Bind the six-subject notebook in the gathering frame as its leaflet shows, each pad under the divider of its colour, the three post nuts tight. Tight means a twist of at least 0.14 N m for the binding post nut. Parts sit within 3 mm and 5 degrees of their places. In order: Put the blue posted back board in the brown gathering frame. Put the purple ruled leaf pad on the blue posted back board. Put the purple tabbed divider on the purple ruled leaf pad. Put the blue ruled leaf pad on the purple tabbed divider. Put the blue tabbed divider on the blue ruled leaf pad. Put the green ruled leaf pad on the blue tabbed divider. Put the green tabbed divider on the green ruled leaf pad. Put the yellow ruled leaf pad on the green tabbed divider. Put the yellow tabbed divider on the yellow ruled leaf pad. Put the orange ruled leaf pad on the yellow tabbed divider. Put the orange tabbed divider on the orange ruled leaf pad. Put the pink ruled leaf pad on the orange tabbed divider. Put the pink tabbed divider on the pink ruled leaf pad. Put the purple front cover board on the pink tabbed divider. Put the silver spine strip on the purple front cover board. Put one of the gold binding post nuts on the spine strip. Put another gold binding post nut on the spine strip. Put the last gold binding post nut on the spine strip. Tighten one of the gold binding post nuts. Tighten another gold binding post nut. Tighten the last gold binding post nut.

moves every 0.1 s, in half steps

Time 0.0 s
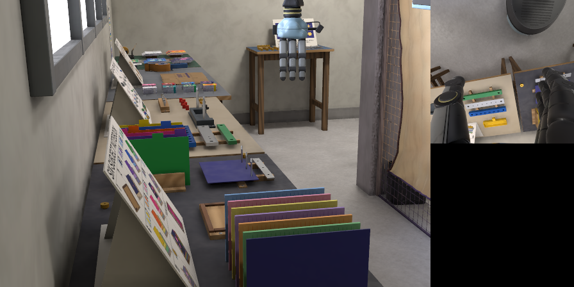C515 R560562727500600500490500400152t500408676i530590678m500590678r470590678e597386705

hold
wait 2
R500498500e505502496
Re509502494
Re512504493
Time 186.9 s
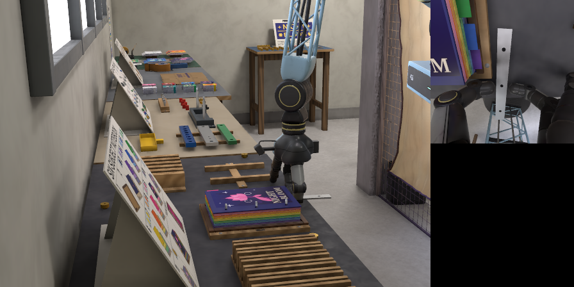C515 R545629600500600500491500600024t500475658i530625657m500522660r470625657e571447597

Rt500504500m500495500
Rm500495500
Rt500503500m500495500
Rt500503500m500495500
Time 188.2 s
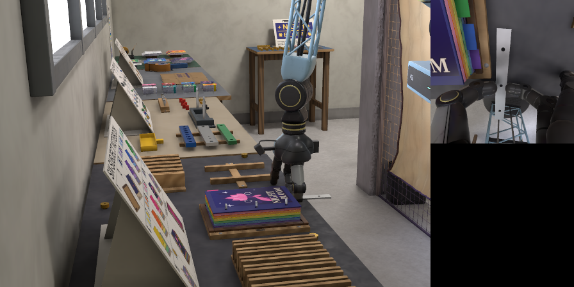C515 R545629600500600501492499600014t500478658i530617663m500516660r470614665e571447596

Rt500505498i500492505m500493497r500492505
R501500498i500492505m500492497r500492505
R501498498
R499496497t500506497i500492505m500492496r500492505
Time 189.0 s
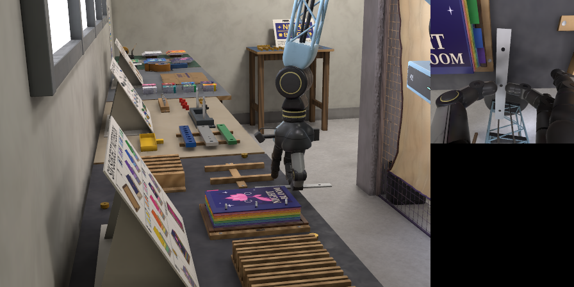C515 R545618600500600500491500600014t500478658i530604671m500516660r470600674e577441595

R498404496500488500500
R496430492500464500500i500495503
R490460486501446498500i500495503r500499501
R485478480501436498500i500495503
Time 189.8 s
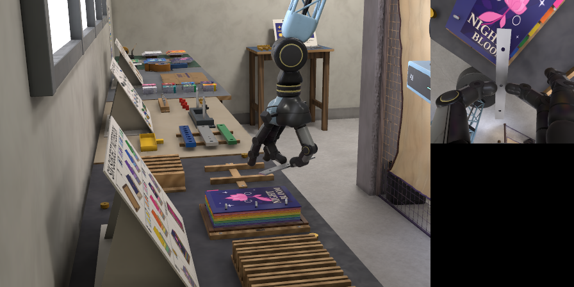C515 R540603591500600500426499567014t500478658i530595676m500516660r470595676e589430596

R477494463498436499500
R476496464500436500500
R475496462500434500500
R476498460498434499500
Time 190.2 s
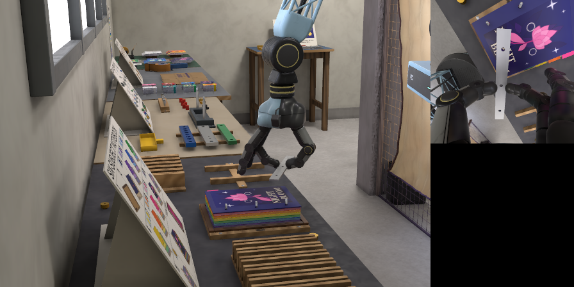C515 R536603585500600500405500531014t500478658i530595676m500516660r470595676e587431597

R474498463498436499500
R474498463499436502500
R475498462499434502500
R474500460500434500500
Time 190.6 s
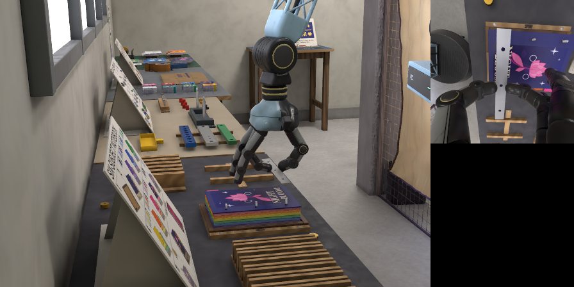C515 R530602576500600500402500478014t500478658i530595676m500516660r470595676e584433599

R475502462498434499500
R475502462498436499500
R476502464499436502500
R478504465499436502500
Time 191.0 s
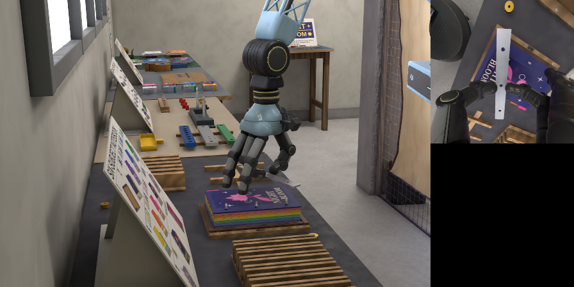C515 R525603568500600500423500437014t500478658i530595676m500516660r470595676e579437601

R478504465500434500500
R476504467500434500500
R478506468500434500500
R481508470497436501500
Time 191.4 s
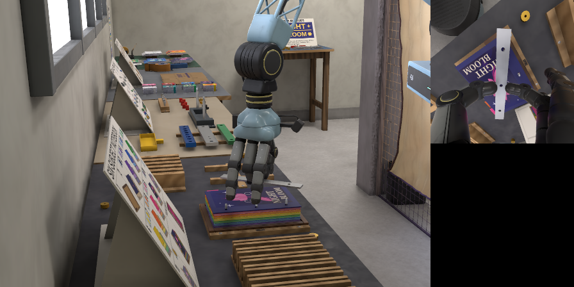C515 R521604562500600501455501411014t500478658i530595676m500516660r470595676e574441603

R484510474497438501500
R485510480500444500500
R490510483500450500500
R493512488500458500500
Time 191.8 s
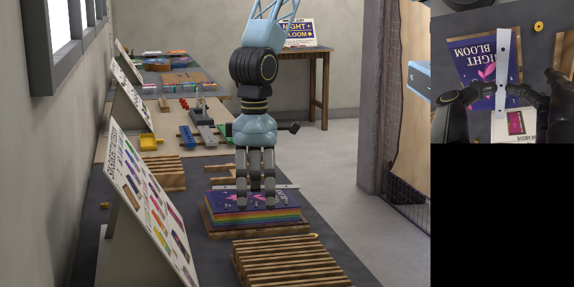C515 R518606557500600501495501400014t500478658i530595676m500516660r470595676e568446606

R493510496499468502500
R498508496499476502500
R501506498500484500500
hold
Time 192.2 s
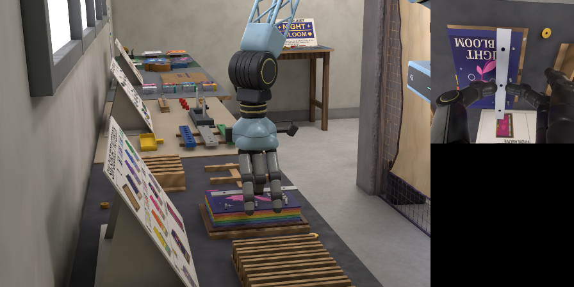C515 R517608556500600501515501401014t500478658i530595676m500516660r470595676e566448608

R499500502500498500500
hold
hold
R501500498
R502502494
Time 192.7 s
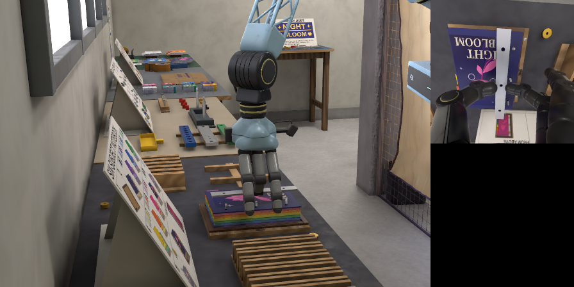C515 R517608556500600501515500401014t500478658i530595676m500516660r470595676e566448608

R504504491497500501500
R502506489497498501500
R504504491
R502504489
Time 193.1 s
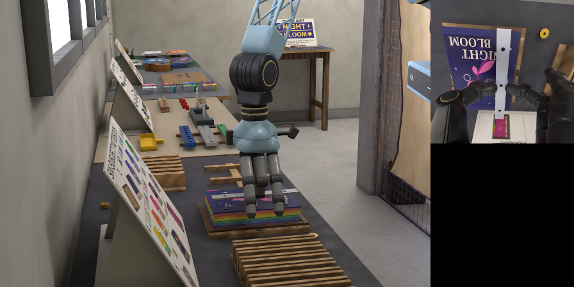C515 R518609554500600499516499401014t500478658i530595676m500516660r470595676e566449607

R502504489
R502504489
R502504489
R502504489
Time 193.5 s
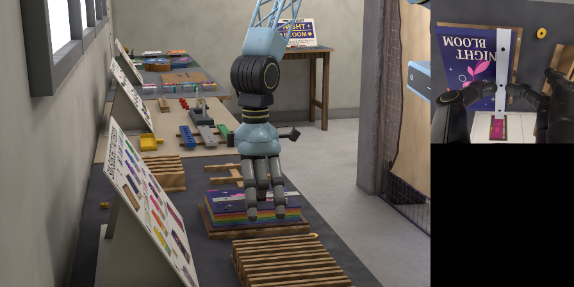C515 R518610552500600499516499401014t500478658i530595676m500516660r470595676e565450606

R502506494
R499506497
R500506500
R500504500
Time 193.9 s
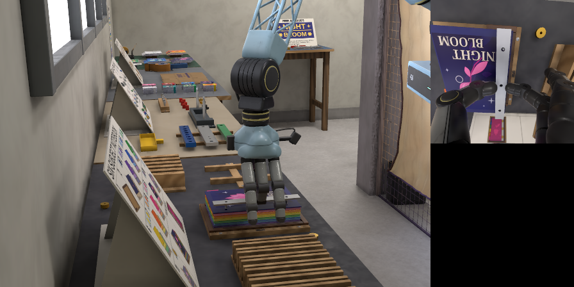C515 R518612551500600499516499401014t500478658i530595676m500516660r470595676e565451605

R500504500
R499506502
R499508502
R500510500
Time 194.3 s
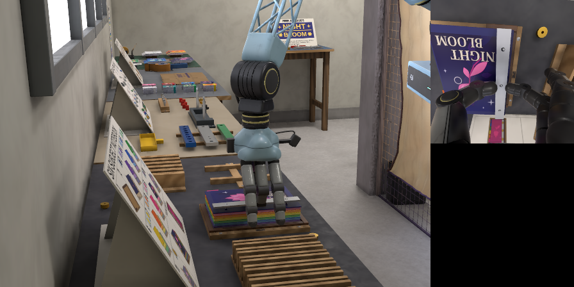C515 R518613551500600499516499401014t500478658i530595676m500516660r470595676e564452604

R502510501
R502508501
hold
hold
R500500500
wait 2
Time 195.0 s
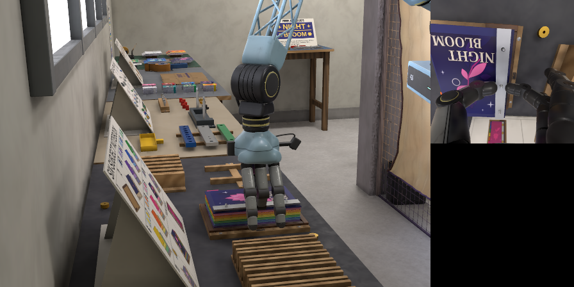C515 R518615551500600499516499401014t500478658i530595676m500516660r470595676e564453604

Rt500503499m500495498
Rt500499500m500499500
Rm500501500
Rt500499500
Rt500498500m500502500
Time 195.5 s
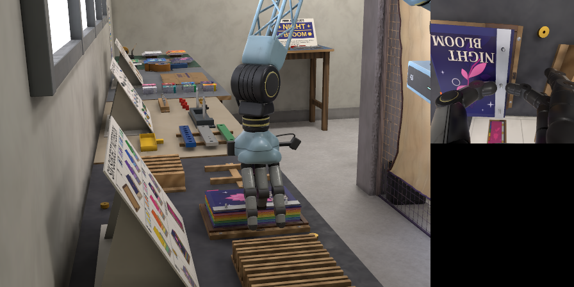C515 R518615551500600499516499401015t500478658i530595676m500516661r470595676e564453604

Rt500496500i500515492m500506500r500515492
Rt500495500i500517491m500508500r500519489
Rt500497500i500520487r500519489
Ri500515489r500516489
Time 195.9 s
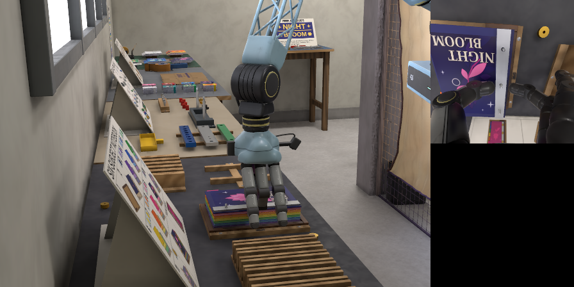C515 R518615551500600499516499401027t500474658i530613666m500524661r470615665e564453604

Ri500512490r500511491
Ri500508493
Ri500505496r500505496
Rr500503497
R500496500
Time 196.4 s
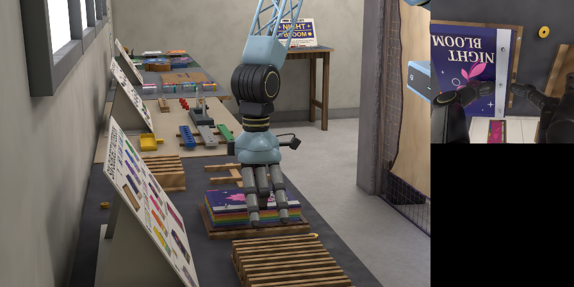C515 R518615551500600499516499401028t500473658i530625657m500524661r470620661e564453604

R500484500500498500500r500505496
R502464501500492500500r500505496
R509456494500476500500
R524462482500454500500r500503497
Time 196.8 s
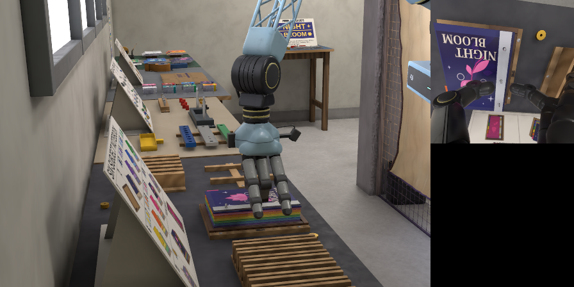C515 R518609551500600499523499403028t500473658i530625657m500524661r470623659e566449606

R539480471500438500500r500502498
R551492464500430500500
R556504463500428500500
R564514463501428498500
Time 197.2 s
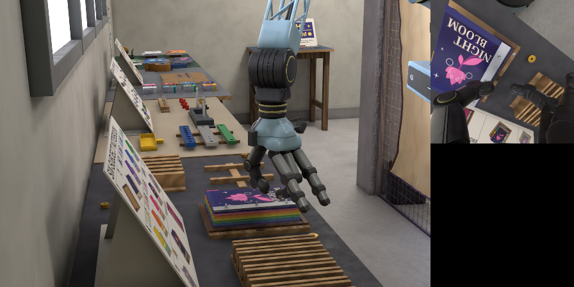C515 R528607544500600499566500425028t500473658i530625657m500524661r470625657e567448607

R565522464500428500500
R565528469500428500500
R558532474500432500500
R551536482500438500500
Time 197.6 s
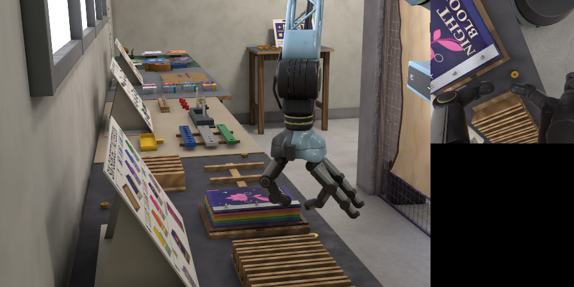C515 R541612538500600500594500467028t500473658i530625657m500524661r470625657e565451604

R542536485500448500500
R531534490500456500500
R519532493500464500500
R511528498498474499500
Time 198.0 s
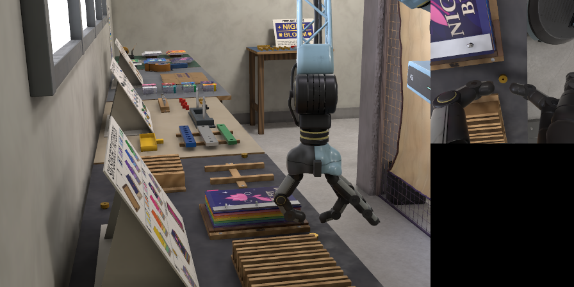C515 R547619535500600501600500500028t500473658i530624657m500524661r470625657e562456601

R506518499498484499500
R502506501
hold
hold
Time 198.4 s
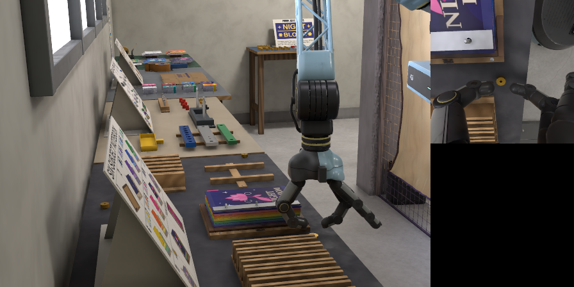C515 R548622535500600500600500507028t500473658i530624657m500524661r470625657e561458601

hold
R498510499
R498520496
R499526497
R501524498
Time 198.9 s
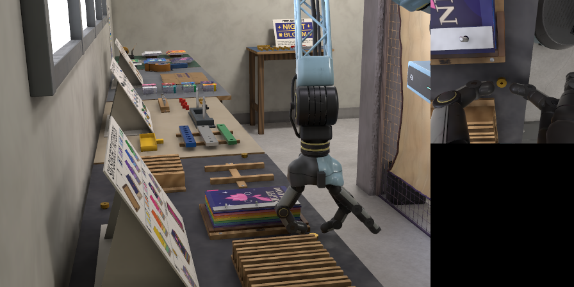C515 R548625535500600500600500507028t500473658i530624657m500524661r470625657e560461599

R502518501
R500516500
R500514500
R500512500
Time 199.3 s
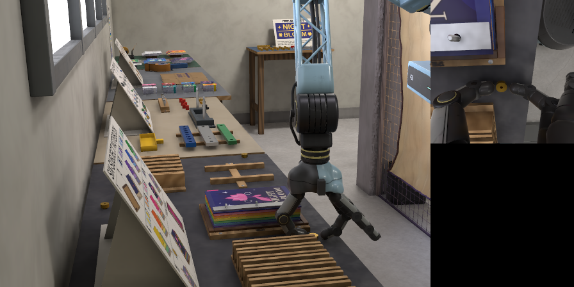C515 R548629535500600500600500507028t500473658i530624657m500524661r470625657e559463598

hold
R499504502
R499506502
Rt500501500
Rm500499500
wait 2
R502502501t500503500m500497500
R502500501t500504500m500495500
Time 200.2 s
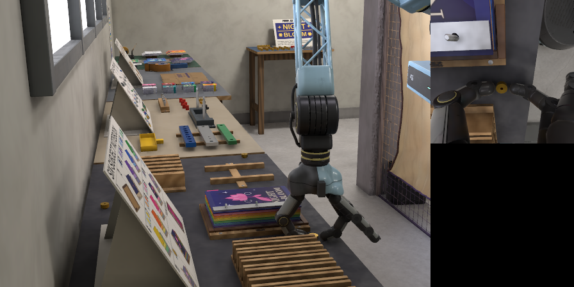C515 R548629535500600500600500507026t500474658i530624657m500524660r470625657e559464597

hold
Rt500504500m500496500
R499500502t500499500m500496500
Rt500499500m500498500r500499501
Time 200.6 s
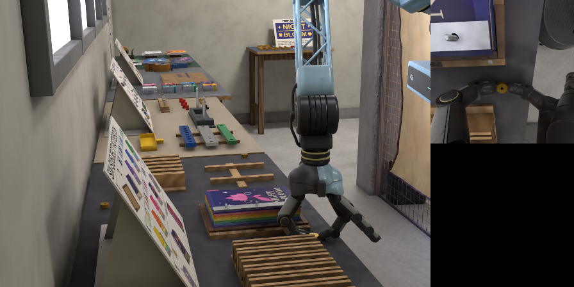C515 R548629535500600500600500507019t500477658i530624657m500519660r470625657e559464597

Rt500501499i500495504m500496498r500495504
R500500500t500504498i500493506m500494496r500493506
R500496500i500492506m500494497r500493506
R500490500t500505498i500492506m500493497r500492506
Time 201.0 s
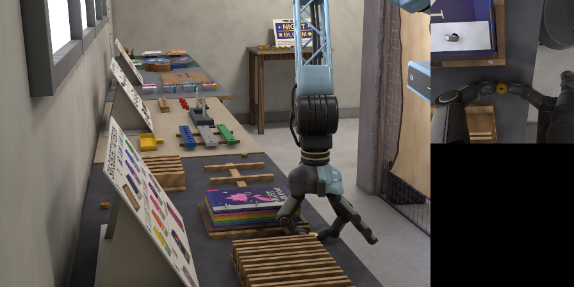C515 R548629535500600500600500507018t500477657i530617663m500518659r470618663e559464597

R499472502500504500500i500492506r500492506
R496458502500512500500i500492505r500492506
R479446505500528500500i500492505r500492505
R462442510500544500500i500492505r500492505
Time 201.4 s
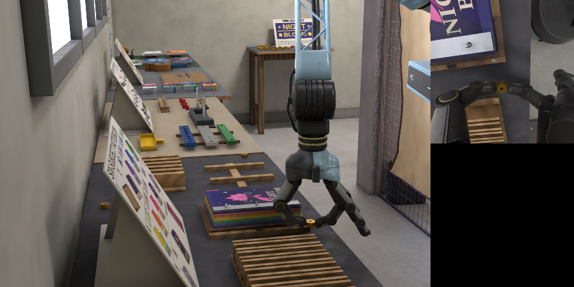C515 R546622535500600500600500497017t500477657i530608669m500518659r470609669e562458600

R441444516501556498500i500492505r500493504
R426448520501562498500i500492505r500493504
R415454522500564500500i500492504
R411458524502562501500
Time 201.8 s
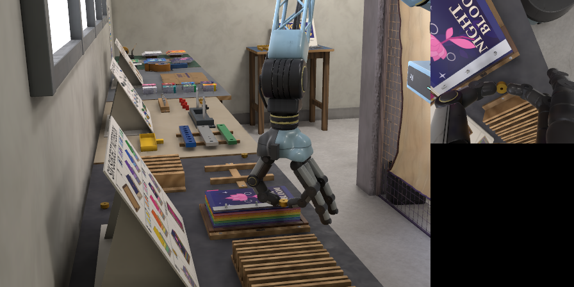C515 R530610540500600500587500451017t500478657i530598675m500518659r470600674e563453606

R411464524502562501500i500496502r500497501
R409470523500562500500
R411478524500562500500
R417484523500560500500i500499500r500497501
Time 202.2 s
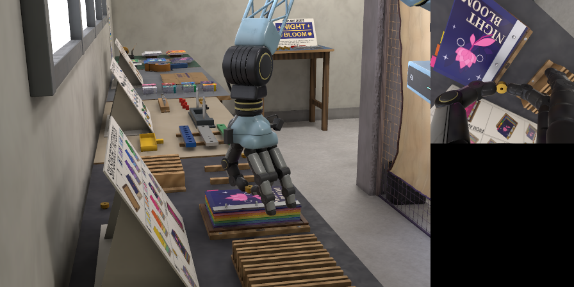C515 R514604544500600500562500422017t500478657i530596676m500518659r470598675e562453609

R426494520500556500500
R438502516502550501500
R455510513502542501500
R471516507502534501500
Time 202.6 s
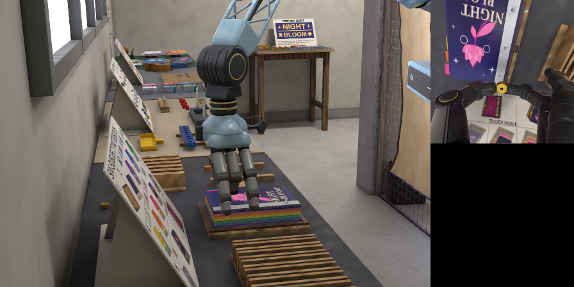C515 R500605548501600500527500404017t500478657i530595676m500518659r470595676e560457608

R485518504500524500500
R491516503499518502500
R496510502499510502500
hold
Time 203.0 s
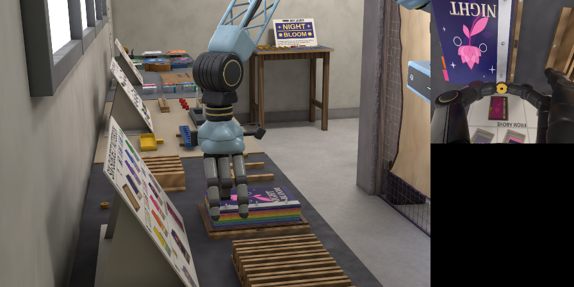C515 R498607548501600500516500401017t500478657i530595676m500518659r470595676e559459606

hold
hold
R508504503
R514512505499500502500
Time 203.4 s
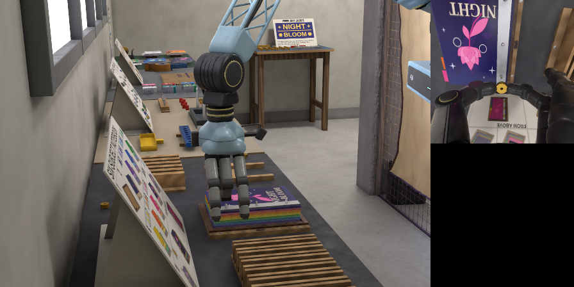C515 R499608548500600500516500401017t500478657i530595676m500518659r470595676e559459606

R511516505
R507516504
R503514502
R502510501
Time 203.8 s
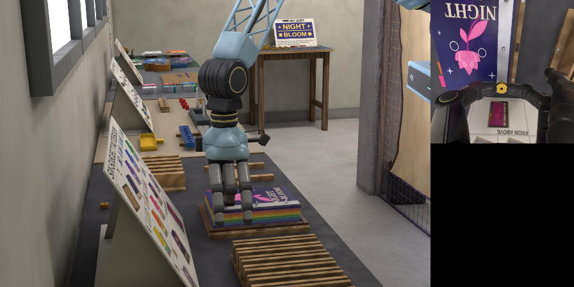C515 R501611549500600500516500401017t500478657i530595676m500518659r470595676e559460605

R500506500
R500508500
R500510500
R500508500
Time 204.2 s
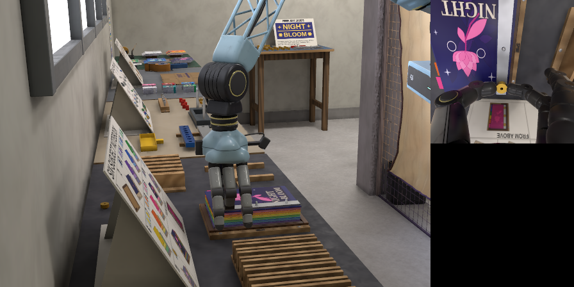C515 R500613549500600500516500401017t500478657i530595676m500518659r470595676e558461605

R500504500
hold
hold
hold
Rt500502499m500497499
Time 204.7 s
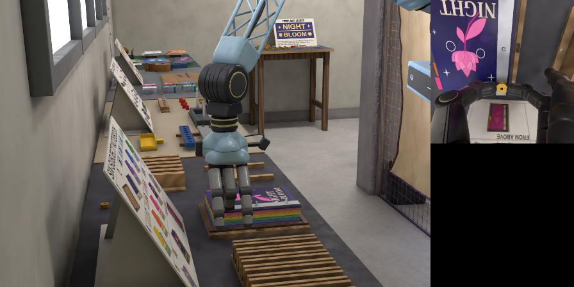C515 R501614549500600500516500401017t500478657i530595676m500518659r470595676e558461605

Rt500501500m500499500
Rt500499500m500501500
hold
Rt500498500m500501499
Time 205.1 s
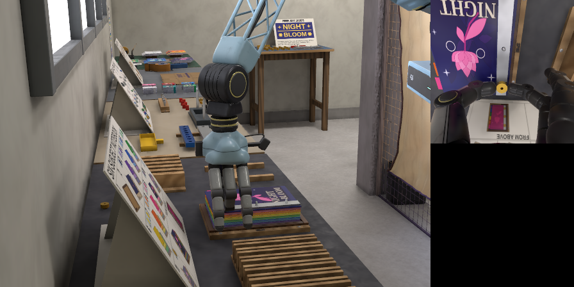C515 R501614549500600500516500401020t500476657i530595676m500520660r470595676e558461605

hold
Rt500496500m500503500
Rt500497500m500502500
Rt500499500i500507497m500503500r500507497
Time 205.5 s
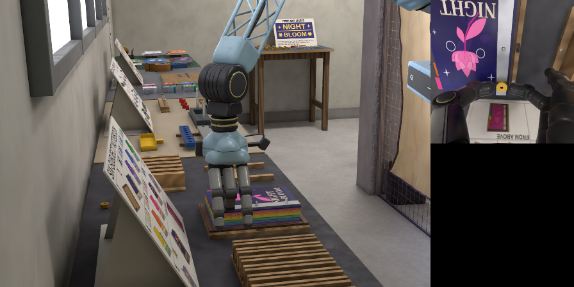C515 R500614549500600500516500401025t500474657i530595676m500522659r470595676e558461605

Ri500518490m500502500r500518490
Ri500520488r500520488
R500496500t500500501i500518488m500501501r500516489
R499480502i500513491r500513490
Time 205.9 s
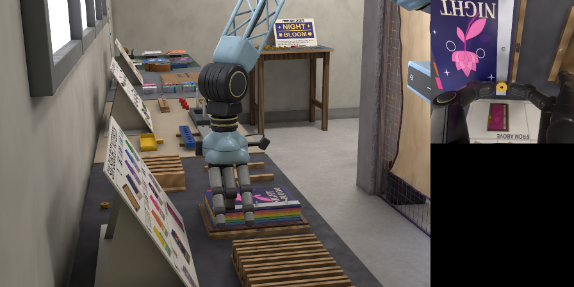C515 R500613549500600500516500401027t500474658i530617663m500524660r470616664e558461605

R498458503i500509493r500509493
R485444522499492502500i500505496r500506495
R461444551499482504500i500502498
R433458578497468508500i500503497r500502499
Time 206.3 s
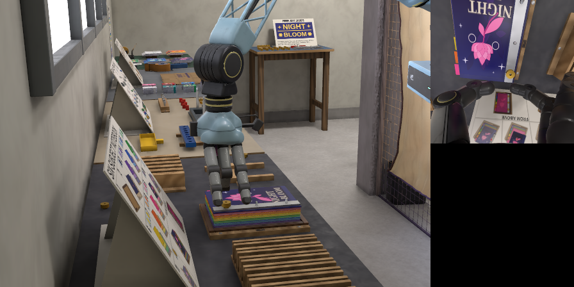C515 R495603555497600499524500403027t500474658i530623659m500524660r470624658e560455610

R419478590495452511500
R412496595493442514500i500503497
R406506593492440516500
R402512588490440515500
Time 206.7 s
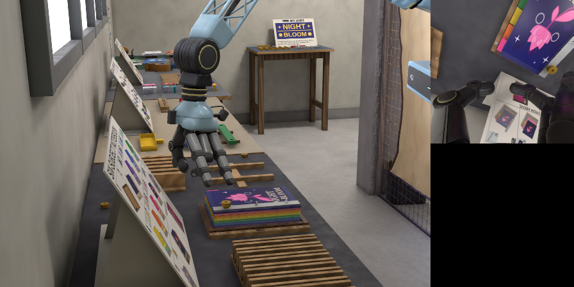C515 R477602574490599492561500421027t500474658i530622659m500524660r470625657e556459631

R396516582488440514500
R396522575488444511500
R396526565489450509500
R395528552490460508500
